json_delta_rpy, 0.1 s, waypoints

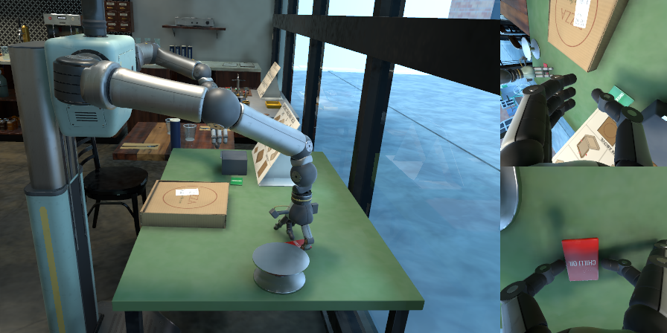R 658 -203 806, 0 -1 -100, -31 95 -1, 51, tips 0 -36 133, 23 101 130, 0 33 132, -23 100 132. L 413 253 984, 17 -64 -75, -19 72 -66, 24, tips 0 22 145, 23 -20 146, 0 -20 147, -23 -20 147. Base. Camera 410 -1235 1459, 8 93 -36, 100 -7 4

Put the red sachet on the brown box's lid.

{"right": {"position": {"x": 0.1, "y": -0.8, "z": -4.8}, "rotation": {"roll": -0.1, "pitch": -0.1, "yaw": -0.1}, "grip": 0.36, "thumb": {"thumb_x": 0.0, "thumb_y": 1.0, "thumb_z": -2.0}, "index": {"index_x": 0.0, "index_y": 0.7, "index_z": -0.8}, "middle": {"middle_x": 0.0, "middle_y": -5.0, "middle_z": -1.0}, "ring": {"ring_x": 0.0, "ring_y": 2.6, "ring_z": -2.4}}, "left": {"position": {"x": 0.8, "y": 0.0, "z": -0.4}, "rotation": {"roll": -0.6, "pitch": -0.1, "yaw": 0.3}, "grip": 0.20, "thumb": {"thumb_x": 0.0, "thumb_y": -0.2, "thumb_z": -0.1}, "index": {"index_x": 0.0, "index_y": 0.2, "index_z": 0.0}, "middle": {"middle_x": 0.0, "middle_y": -0.1, "middle_z": 0.0}, "ring": {"ring_x": 0.0, "ring_y": 0.0, "ring_z": -0.7}}, "base": {"forward": -0.5, "left": 0.1, "turn_left": 0.0}}
